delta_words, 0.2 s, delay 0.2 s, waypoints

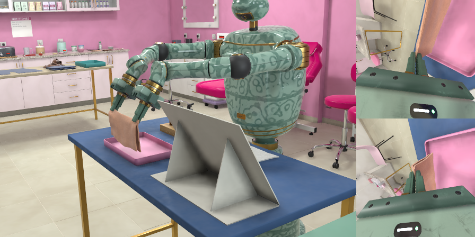R -279 359 1628, -47 82 -33, 71 57 41, 4. L -167 363 1448, -48 82 -32, 70 57 43, 4. Base. Camera 527, -1 24 97, 100 3 0

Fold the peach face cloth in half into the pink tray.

R left 1 up 1 away 1 tipaway 0 close 2 L right 0 tipaway 0 close 4 B500500500
